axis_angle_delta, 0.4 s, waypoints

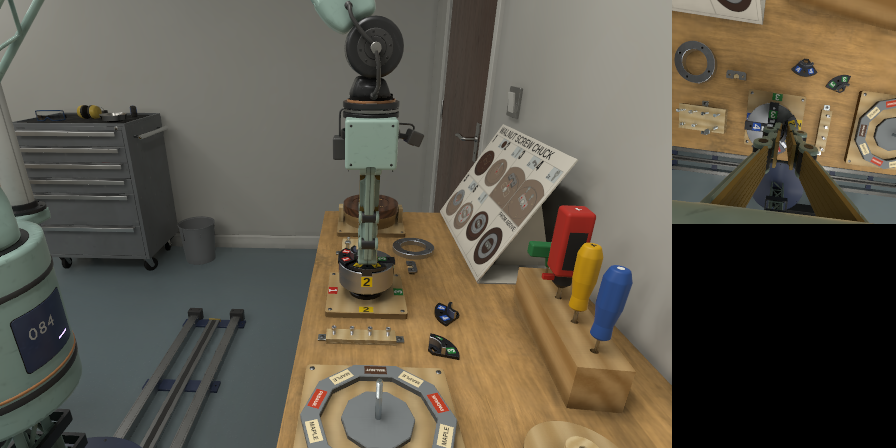R 756 42 103, 0 0 -100, 0 -100 0, 11. Camera 731 -645 432, -4 93 -38, 100 5 0

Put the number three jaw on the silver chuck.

position: 0.0 0.0 0.1; rotation: -0.91 0.41 -0.11 0.1; gripper: 2.3
